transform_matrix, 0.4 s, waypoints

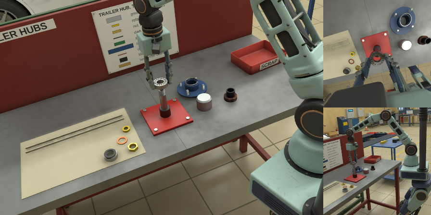R 556 104 1026, 1 0 -100, -25 -97 -1, 51. Base. Camera -215 567 1619, 68 -39 -62, -59 -80 -13
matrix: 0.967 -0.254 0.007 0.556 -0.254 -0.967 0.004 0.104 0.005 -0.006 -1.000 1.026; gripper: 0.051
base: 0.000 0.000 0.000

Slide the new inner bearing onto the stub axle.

matrix: 0.967 -0.254 0.007 0.556 -0.254 -0.967 0.004 0.102 0.006 -0.005 -1.000 0.987; gripper: 0.041
